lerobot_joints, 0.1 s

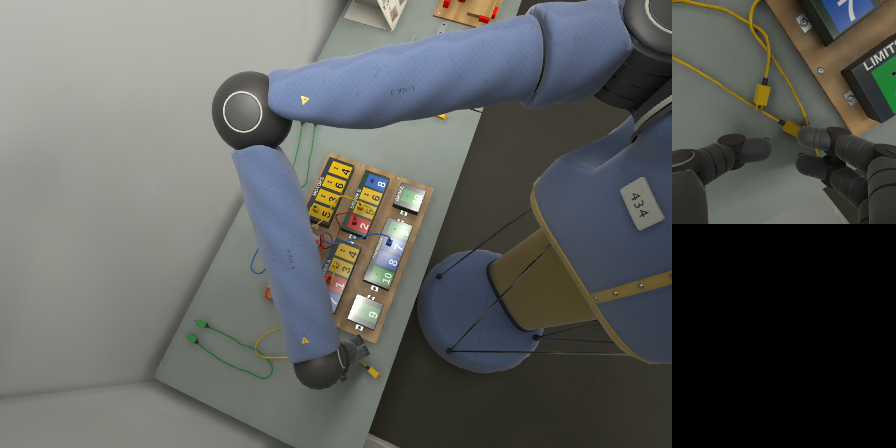R joints 87 20 -121 103 -59 -9 -14, 657 -32 921, 0 0 -100, -100 -9 0, 24, tips 0 -24 158, 15 22 160, -15 23 160. Torso joints 938. Base. Camera 607 -16 2005, -8 -31 -95, -92 38 -5
{"j1.pos": 87.5, "j2.pos": 19.8, "j3.pos": -120.8, "j4.pos": 103.1, "j5.pos": -59.4, "j6.pos": -9.4, "j7.pos": -13.9, "grip.pos": 16, "thumb_x.pos": 0.0, "thumb_y.pos": -23.8, "thumb_z.pos": 158.2, "index_x.pos": 15.2, "index_y.pos": 22.0, "index_z.pos": 159.6, "middle_x.pos": -15.2, "middle_y.pos": 22.9, "middle_z.pos": 160.2, "t1.pos": 937.8, "forward.pos": 0.0, "left.pos": 0.0, "turn_left.pos": 0.0}

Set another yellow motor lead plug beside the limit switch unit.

{"j1.pos": 88.1, "j2.pos": 22.1, "j3.pos": -119.9, "j4.pos": 101.2, "j5.pos": -60.1, "j6.pos": -7.8, "j7.pos": -9.9, "grip.pos": 15, "thumb_x.pos": 0.0, "thumb_y.pos": -23.7, "thumb_z.pos": 158.2, "index_x.pos": 15.2, "index_y.pos": 22.2, "index_z.pos": 159.5, "middle_x.pos": -15.2, "middle_y.pos": 22.7, "middle_z.pos": 160.3, "t1.pos": 937.6, "forward.pos": 0.0, "left.pos": 0.0, "turn_left.pos": 0.0}
